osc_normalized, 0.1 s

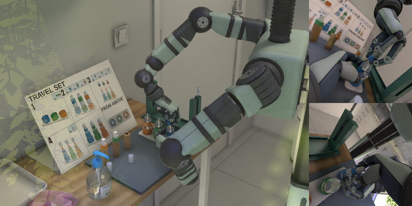R 407 13 109, 0 -1 -100, -100 -9 0, 15, tips 14 23 104, 20 53 106, 5 50 105, -8 37 47. L 406 15 69, 4 -100 -6, -100 -4 1, 24, tips 12 -22 104, 20 -58 105, 5 -59 105, -8 -36 47. Base. Camera -63 1332 953, 33 -81 -48, -93 -37 0

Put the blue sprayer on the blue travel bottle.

[-0.001, 0.000, -0.009, 0.000, 0.000, 0.000, 0.97, -0.006, -0.007, 0.000, 0.000, 0.006, 0.000, 0.000, 0.000, 0.000, 0.000, 0.000, 0.000, 0.000, 0.000, 0.000, 0.000, 0.000, 0.000, 0.76, 0.000, 0.000, 0.000, 0.000, 0.000, 0.000, 0.000, 0.000, 0.000, 0.000, 0.000, 0.000, 0.000, 0.000, 0.000]
